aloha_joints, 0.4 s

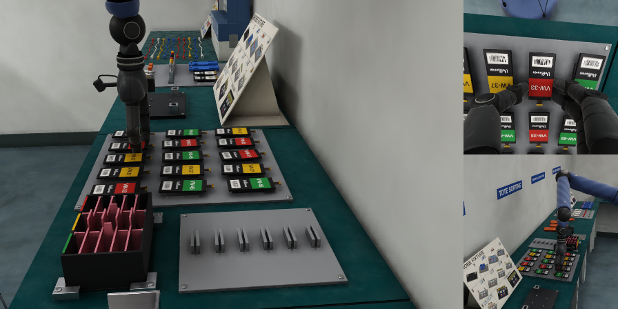R joints 109 17 -115 120 -64 6 111, 596 28 23, 1 1 -100, 18 98 1, 43, tips 0 -34 177, 15 32 179, -15 32 179. Torso joints 592. Camera 535 -1006 416, 25 89 -39, 96 -27 0
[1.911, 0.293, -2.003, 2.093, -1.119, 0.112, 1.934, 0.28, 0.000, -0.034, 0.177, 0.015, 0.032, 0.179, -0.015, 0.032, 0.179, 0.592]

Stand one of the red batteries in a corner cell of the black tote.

[1.920, 0.306, -1.995, 2.101, -1.119, 0.118, 1.932, 0.18, 0.000, -0.023, 0.174, 0.015, 0.022, 0.176, -0.015, 0.024, 0.176, 0.592]
